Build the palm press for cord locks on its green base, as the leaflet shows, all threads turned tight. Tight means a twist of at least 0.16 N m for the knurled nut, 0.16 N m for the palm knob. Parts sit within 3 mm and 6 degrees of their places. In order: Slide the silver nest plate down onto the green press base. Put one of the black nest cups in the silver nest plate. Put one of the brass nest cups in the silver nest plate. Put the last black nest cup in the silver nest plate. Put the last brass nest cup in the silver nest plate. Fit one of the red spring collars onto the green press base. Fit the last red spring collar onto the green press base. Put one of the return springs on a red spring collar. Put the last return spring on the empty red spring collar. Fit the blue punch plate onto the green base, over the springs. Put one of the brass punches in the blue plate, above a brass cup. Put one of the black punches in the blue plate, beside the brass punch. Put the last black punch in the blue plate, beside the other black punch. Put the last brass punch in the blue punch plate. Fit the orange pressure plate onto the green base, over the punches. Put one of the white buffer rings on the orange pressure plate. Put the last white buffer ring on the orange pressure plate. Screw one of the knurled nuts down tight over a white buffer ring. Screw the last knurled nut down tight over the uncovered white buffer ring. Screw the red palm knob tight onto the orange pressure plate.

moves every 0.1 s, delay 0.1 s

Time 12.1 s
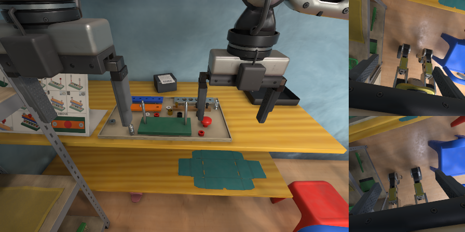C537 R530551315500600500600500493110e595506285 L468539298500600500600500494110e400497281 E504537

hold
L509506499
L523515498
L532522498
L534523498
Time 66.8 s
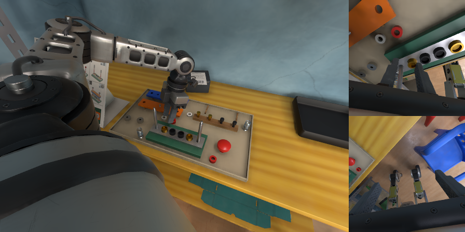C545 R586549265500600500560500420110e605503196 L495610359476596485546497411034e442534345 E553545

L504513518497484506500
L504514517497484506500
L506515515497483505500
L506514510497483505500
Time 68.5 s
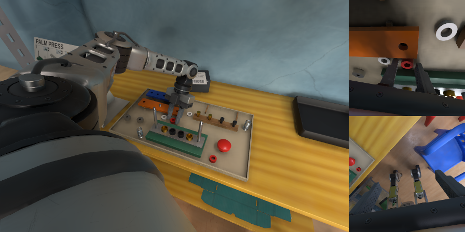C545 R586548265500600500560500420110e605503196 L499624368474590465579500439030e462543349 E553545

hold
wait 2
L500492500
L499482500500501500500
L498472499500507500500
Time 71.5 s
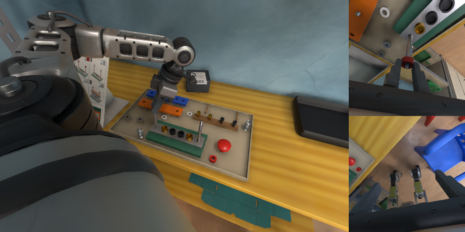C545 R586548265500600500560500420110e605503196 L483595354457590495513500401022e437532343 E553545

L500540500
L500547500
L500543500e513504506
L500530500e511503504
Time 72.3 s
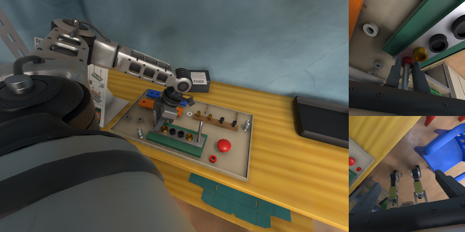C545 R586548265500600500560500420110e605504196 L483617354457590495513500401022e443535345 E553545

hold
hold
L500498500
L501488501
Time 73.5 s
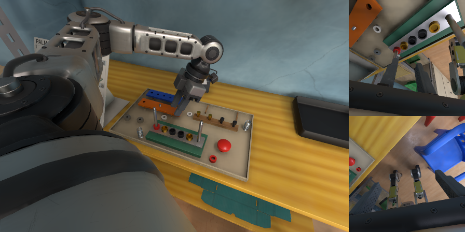C545 R586548265500600500560500420110e605503196 L504592350458590488528500404034e454532349 E553545

L542487473500492499503
L541492469500492500500
L539498467500492500500
L536508466500492500500e536502497
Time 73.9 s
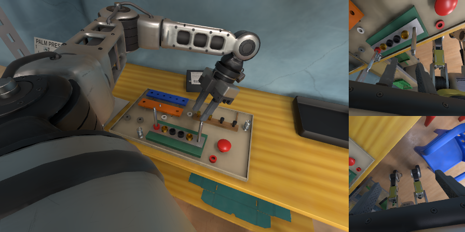C545 R586548265500600500560500420110e605503196 L522587337459590483539500408037e471530350 E553545

L530519467500492500500e531505497
L520533474500493499500
L511544482499493499500
L504550491499492499500
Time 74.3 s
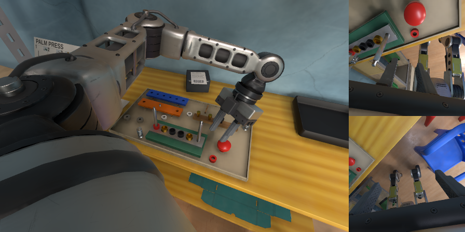C545 R586548265500600500560500420110e605503196 L533597325461590479549501413037e484532349 E553545

L501550496500492499500
L499542499500492500500
L500530499500493500500
L500516499
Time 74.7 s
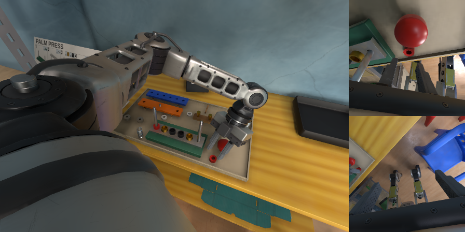C545 R586548265500600500560500420110e605503196 L534617323464590474559500419037e486543348 E553545

L500505500
hold
hold
L500507501e502501499
L500514501500499500500e502502499
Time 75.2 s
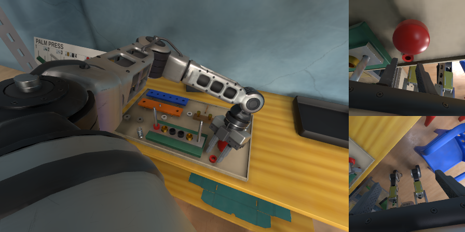C545 R586548265500600500560500420110e605503196 L534620323465590473561500420037e486545347 E553545

L500512501
L500505500
hold
L500500500
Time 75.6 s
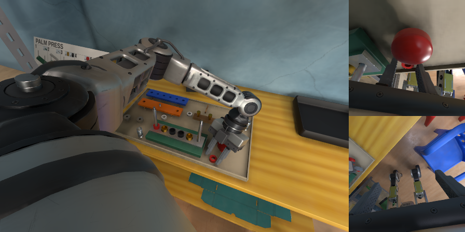C545 R586548265500600500560500420110e605503196 L534624323465590473561500421037e487546347 E553545

L500500500500500500478
hold
L500501500
hold
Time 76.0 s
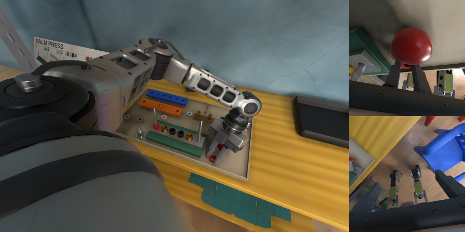C545 R586548265500600500560500420110e605503196 L534624323465590473561500421024e487546347 E553545

hold
hold
L500493500
L500483501500502499500
L499473502500508499500
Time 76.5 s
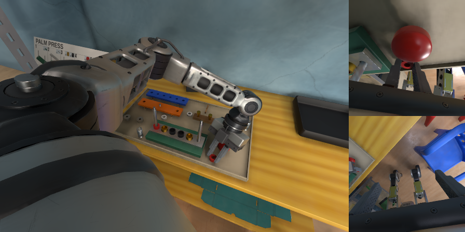C545 R586548265500600500560500420110e605503196 L534622323465590473561500421024e487545347 E553545

L498468503500514500500
L497466505500516501500
L496466507500517501500
L495466508500517500500
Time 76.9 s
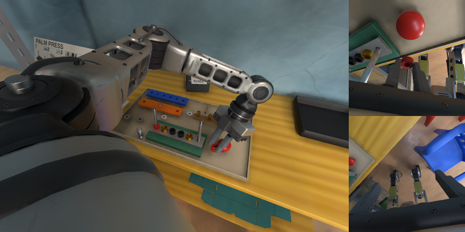C545 R586548265500600500560500420110e605503196 L533608325461590481544500410024e486539348 E553545

L494467509500517500500e497480502
L493468510500517501500e497481501
L491469512500517501500
L486475517500517500500
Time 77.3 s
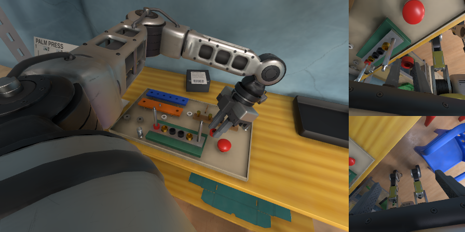C545 R586548265500600500560500420110e605504196 L530593329457590492518500402024e485532349 E553545

L481483520500517500500e482482502
L483494519500517500500e486485501
L488501515500516501500e490496501
L494503508500510501500
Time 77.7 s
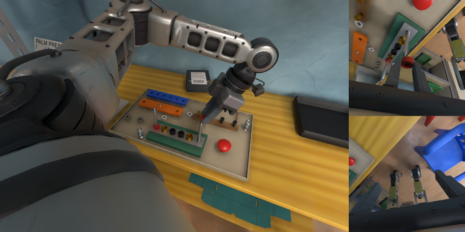C545 R586548265500600500560500420110e605504196 L523588337457590503493499400024e478525350 E553545

hold
hold
L500500500
L500501500
L500504500
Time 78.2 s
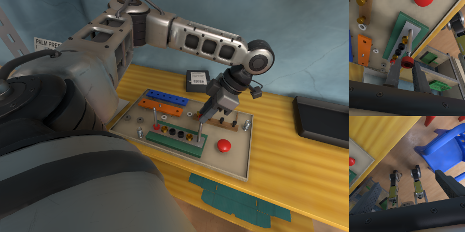C545 R586549265500600500560500420110e605504196 L522588338456590505487500401024e477526350 E553545

L500507500501499500500
L501513500
L501517500
L500512501
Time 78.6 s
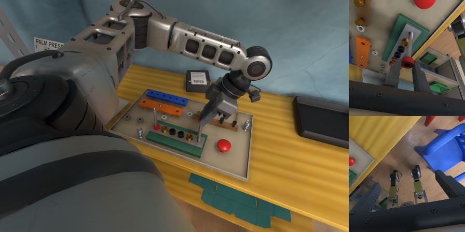C545 R586549265500600500560500420110e605504196 L522593338456590506488500401024e477527350 E553545

L500504500500500499500
hold
hold
L500520501
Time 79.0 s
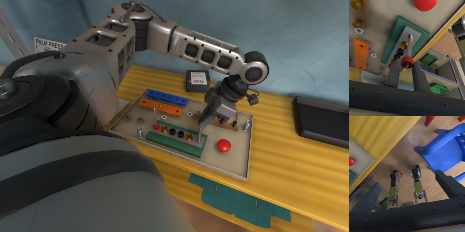C545 R586549265500600500560500420110e605504196 L522595338457590506488500401024e477529350 E553545

L500540500
L500547500
L500543500e510515498
L500530500
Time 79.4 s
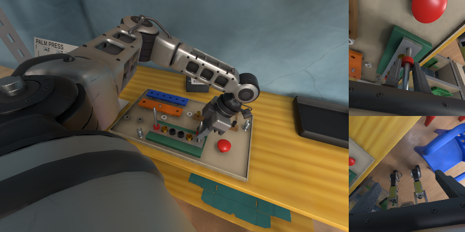C545 R586549265500600500560500420110e605504196 L522611338456590506488500401024e480535350 E553545

L500515500
L500506500
L500503500500500500510
hold
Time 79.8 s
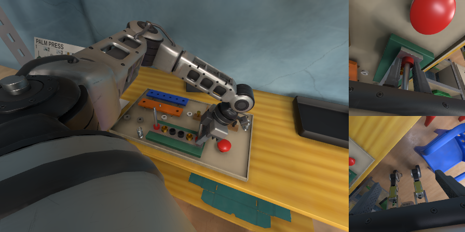C545 R586548265500600500560500420110e605503196 L522617339457590506488501401024e482537349 E553545

hold
hold
L500496500
L502484500
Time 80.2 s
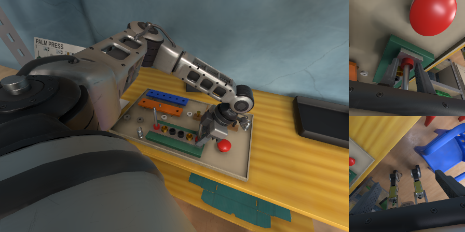C545 R586548265500600500560500420110e605503196 L522617338457590506488500401034e482538349 E553545

L508473499500501499500
L527481499499503495500
L546496501497505491500
L556505505496507489500
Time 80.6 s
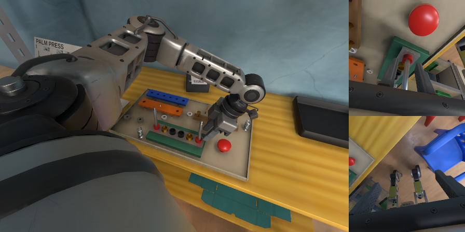C545 R586548265500600500560500420110e606503196 L531610338462592506484500401034e484535349 E553545

L557507510497507489500e529504491
L555505515497507488500e530503490
L554501521497507488500
L550498528497507488500
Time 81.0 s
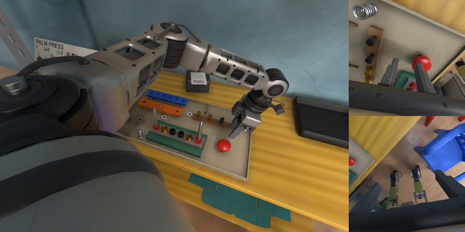C545 R586549265500600500560500420110e605504196 L555612343478598504474498403034e496537345 E553545

L545497533498507488500
L535501532498507488500
L524506527498507488500
L512506517499504492500
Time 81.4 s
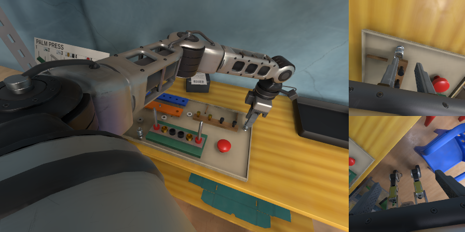C545 R586549265500600500560500420110e605504196 L572612356495600501464499407034e506540340 E553545

hold
hold
hold
L500513501
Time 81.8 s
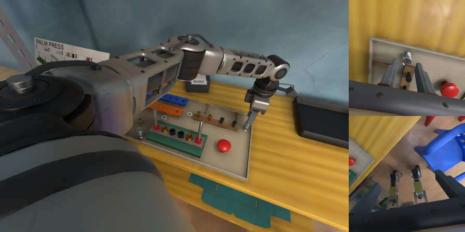C545 R586549265500600500560500420110e605504196 L574613359500600500462500408034e506542340 E553545

L500523501
L500518500
L500506500
L501501500
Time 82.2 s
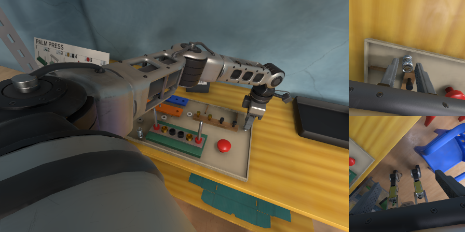C545 R586549265500600500560500420110e605504196 L574619359500600500462500407034e508545338 E553545

L500500500500500500477
L500500500
L500500500
hold
